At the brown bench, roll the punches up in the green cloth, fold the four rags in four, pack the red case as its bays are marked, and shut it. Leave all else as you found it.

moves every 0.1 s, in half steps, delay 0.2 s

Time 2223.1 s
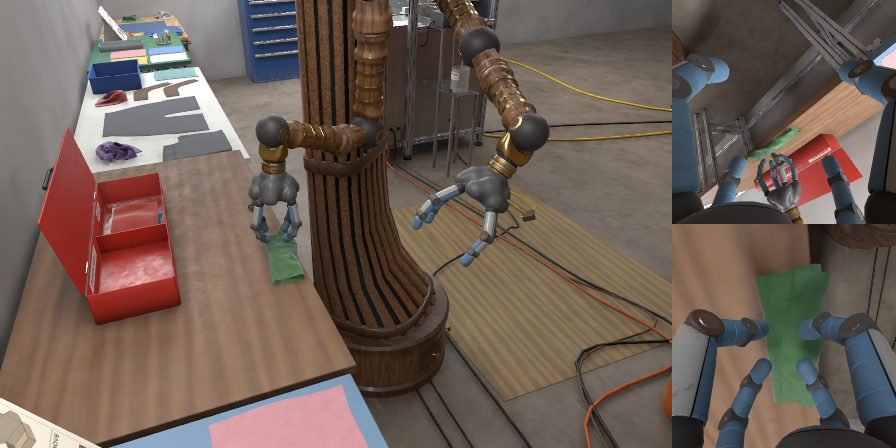C531 R453672536493600499582505443056t500462678i537500679m500537678r463500679e519632616 L558651490443581485529502404159t500589679i590500679m500410679r410500679e594570603

R498506506501496496500t500502500i496500499m500496499r504500499
R498504506500496496500t500498502i502500502m500502502r498500502
R498504506500496496500t500503501i498500501m500498501r502500501
R499506504501496496500i498500501m500498501r502500501
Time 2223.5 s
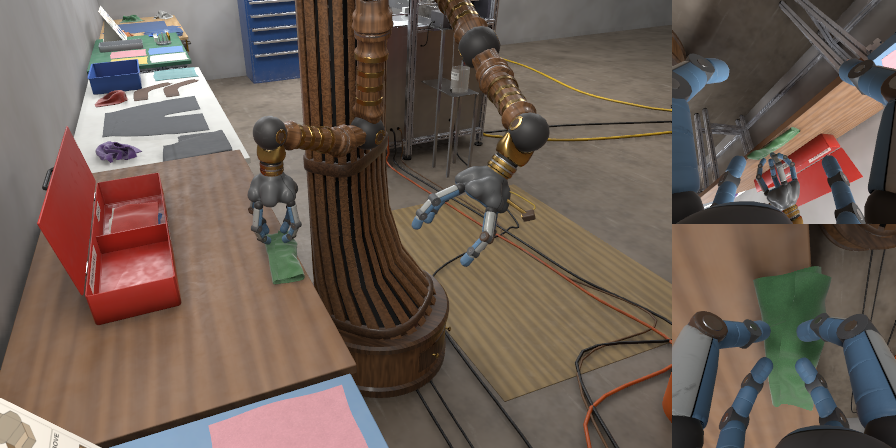C531 R453674536496600499583503445049t500465678i533500678m500534678r467500678e518632615 L558651490443581485529502404159t500589679i590500679m500410679r410500679e594570603

R499506504501496496500t500505500i496500500m500496500r504500500
R498506506501496496500t500505500i496500500m500495500r504500500
R498506506501498496500t500503499i496500499m500497499r504500499
R499506504t500508496i489500495m500489495r511500495
